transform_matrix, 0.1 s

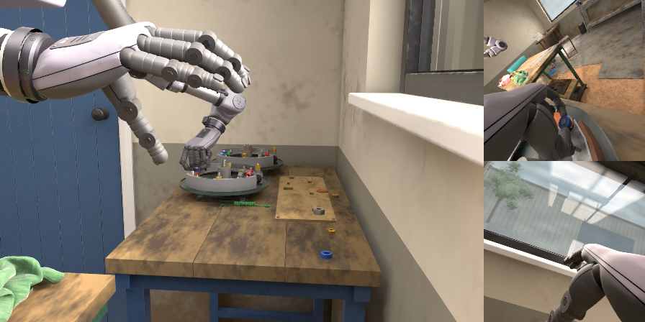R 381 -256 310, 70 26 -67, 71 -17 68, 96, tips 15 -12 123, 26 105 124, 5 106 125, -16 106 122, -40 102 103. L 189 625 59, -1 -2 -100, 62 79 -2, 9, tips 15 -29 108, 22 -61 109, 5 -45 63, -12 -42 56, -28 -40 52. Base. Camera 473 -675 346, -11 98 -19, 99 11 0
right matrix: -0.065 0.713 0.699 0.381 0.950 -0.170 0.262 -0.256 0.305 0.681 -0.666 0.310; gripper: 0.096; thumb: 0.015 -0.012 0.123; index: 0.026 0.105 0.124; middle: 0.005 0.106 0.125; ring: -0.016 0.106 0.122; little: -0.040 0.102 0.103
left matrix: -0.788 0.616 -0.012 0.189 0.616 0.788 -0.015 0.625 0.000 -0.019 -1.000 0.059; gripper: 0.009; thumb: 0.015 -0.029 0.108; index: 0.022 -0.061 0.109; middle: 0.005 -0.045 0.063; ring: -0.012 -0.042 0.056; little: -0.028 -0.040 0.052
base: 0.000 0.000 0.000

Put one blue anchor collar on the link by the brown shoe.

right matrix: -0.065 0.713 0.698 0.381 0.950 -0.170 0.262 -0.256 0.305 0.681 -0.666 0.310
left matrix: -0.788 0.615 -0.013 0.189 0.616 0.788 -0.015 0.625 0.001 -0.019 -1.000 0.059; gripper: 0.000; thumb: 0.016 -0.035 0.106; index: 0.022 -0.055 0.106; little: -0.027 -0.039 0.052
